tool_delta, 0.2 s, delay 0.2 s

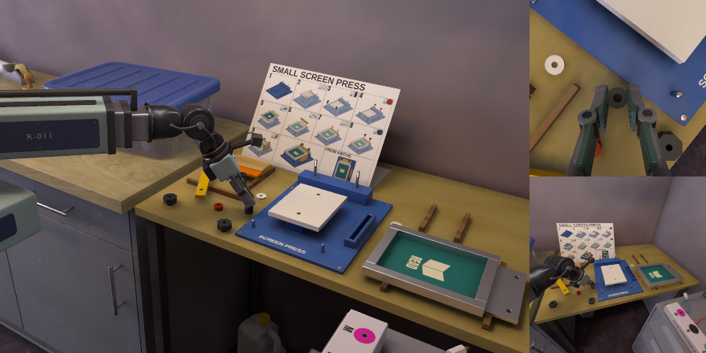R -17 595 1064, 51 86 8, 17 0 -99, 20. Base. Camera 644, 2 45 89, 100 -4 0

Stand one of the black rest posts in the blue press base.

R517559472491501514480 B500500500
